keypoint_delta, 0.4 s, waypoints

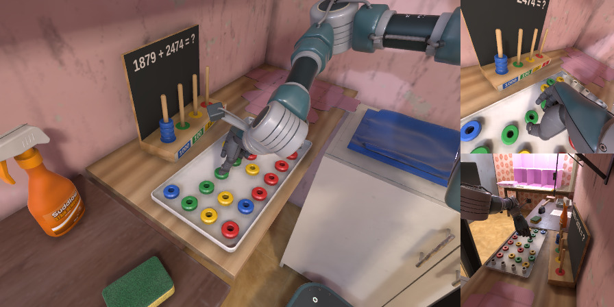R 9 406 442, -37 93 2, 4 -1 100, 27, tips 15 18 125, 15 76 125, 6 43 74, -10 40 66, -21 39 60. Camera 457, 4 65 76, 100 -6 0

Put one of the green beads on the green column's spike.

R499531501499500499500500499t500500500i500500500m500500500r500500500l500500500
